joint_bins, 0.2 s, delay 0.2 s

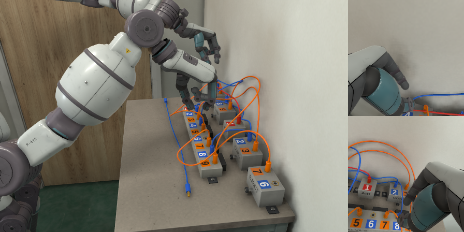R joints 42 25 -3 111 18 -95 35, 729 -330 1025, 9 16 -98, 92 -39 2, 9, tips 21 37 153, 23 79 155, 9 54 92. L joints 94 34 -89 89 37 -58 106, 891 58 1017, 26 -41 -87, -89 -45 -5, 10, tips 22 -37 153, 23 -79 155, 9 -55 93. Torso joints 525. Camera 537 -1015 1372, 16 87 -47, 98 -19 -2

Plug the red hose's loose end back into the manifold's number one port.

133 138 115 130 118 120 118 20 128 128 128 128 128 128 128 128 128 129 134 128 129 134 134 120 21 128 128 128 128 128 128 128 128 128 127
